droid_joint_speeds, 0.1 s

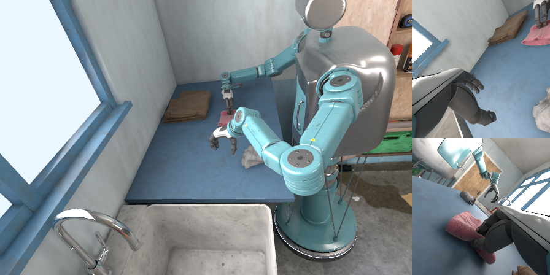R joints 37 42 -29 67 116 -87 -94, 454 -251 880, -2 50 -87, -3 87 50, 4, tips 16 33 124, 22 51 126, 4 52 127. L joints 79 63 -83 132 47 -60 52, 446 184 987, 8 -4 -100, -90 43 -9, 60, tips 15 -10 124, 21 -84 126, 4 -84 125. Torso joints 327. Base. Camera 316 922 1634, 20 -77 -61, -98 -12 -17

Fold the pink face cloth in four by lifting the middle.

[-0.01, 0.05, 0.02, 0.20, 0.02, 0.05, 0.17, 1.00, 0.000, 0.000, 0.000, 0.000, 0.000, 0.000, 0.000, 0.000, 0.000, -0.09, -0.05, 0.03, 0.06, -0.28, -0.07, 0.33, 0.39, 0.000, -0.022, 0.000, 0.000, 0.000, 0.000, 0.000, 0.012, 0.000, 0.000, 0.000, 0.000, 0.00]
